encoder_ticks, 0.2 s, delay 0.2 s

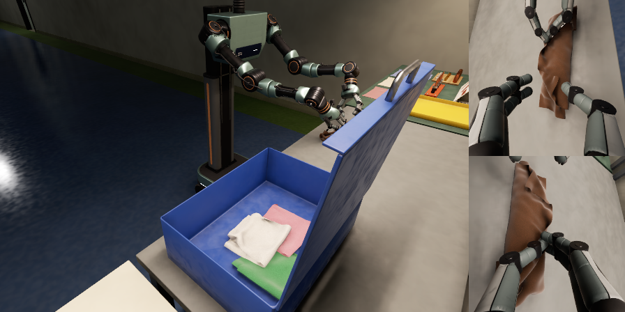R joints 49 -6 43 31 -64 -12, 752 -51 870, 43 55 -72, 86 -1 52, 0, tips 0 -6 146, 12 -2 145, -12 2 147. L joints 47 -3 54 32 -77 -7, 729 77 901, 36 -56 -74, -90 0 -44, 46, tips 0 32 145, 12 -31 147, -12 -31 147. Torso joints 689. Base. Camera 1158 -1262 1458, -56 63 -54, 74 67 0
2611,1981,2541,2401,1321,1908,0,0,-6,146,12,-2,145,-12,2,147,2588,2012,2663,2415,1173,1967,46,0,32,145,12,-31,147,-12,-31,147,689,0,0,2048

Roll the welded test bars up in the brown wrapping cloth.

2539,1975,2670,2380,1269,1937,0,0,6,140,12,-8,142,-12,-9,142,2529,2008,2768,2406,1133,1991,45,0,32,145,12,-31,147,-12,-31,147,689,20,0,2048
